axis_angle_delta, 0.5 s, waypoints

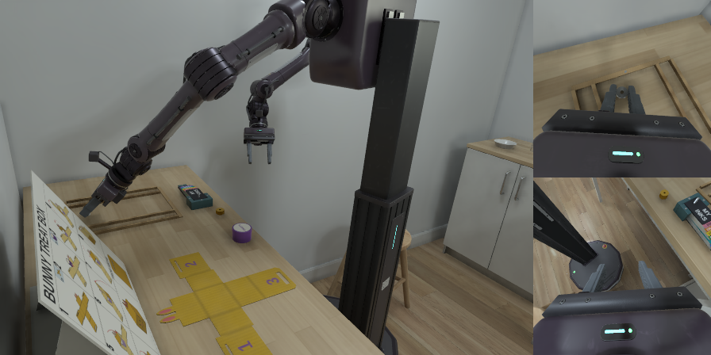R 338 85 905, -51 42 -75, 63 78 1, 59. L 444 666 855, 45 53 -72, 76 -65 0, 20. Base. Camera -582 1044 1379, 63 -68 -38, -72 -69 5

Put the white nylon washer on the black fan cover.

right position: -0.1 0.0 0.0; rotation: 0.58 -0.81 -0.09 0.1
left position: -3.9 -9.4 2.7; rotation: -0.01 0.02 -1.00 7.0; gripper: 1.0
base: 0.0 0.0 0.0
